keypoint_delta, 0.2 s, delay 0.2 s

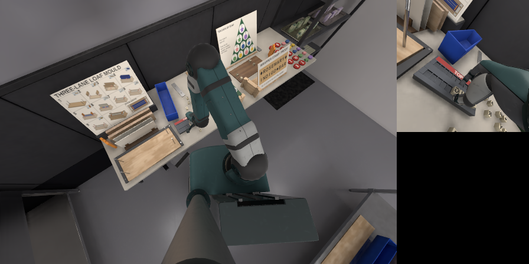R -55 843 414, -2 100 0, -49 -1 87, 16, tips 15 25 124, 16 69 125, 7 43 72. Base. Head -3 68. Camera 893, 0 93 37, 100 0 0

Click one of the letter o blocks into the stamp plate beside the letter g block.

R502461550495499503503500496t500500500i500500500m500500502
